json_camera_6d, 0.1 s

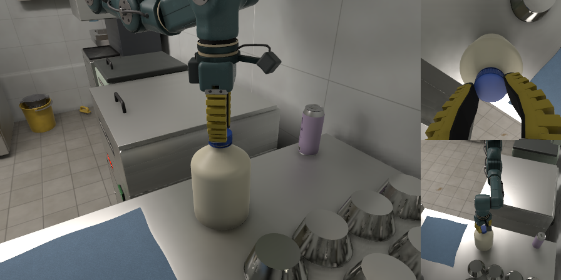R 18 -16 524, 4 86 50, -15 50 -85, 36. Base. Camera 439, -3 -87 -49
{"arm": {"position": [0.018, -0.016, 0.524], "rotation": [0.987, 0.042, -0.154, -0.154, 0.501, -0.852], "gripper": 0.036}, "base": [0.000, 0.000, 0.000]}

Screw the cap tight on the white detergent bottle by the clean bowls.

{"arm": {"position": [0.012, 0.002, 0.544], "rotation": [0.980, 0.085, -0.179, -0.197, 0.509, -0.838], "gripper": 0.026}, "base": [0.000, 0.000, 0.000]}
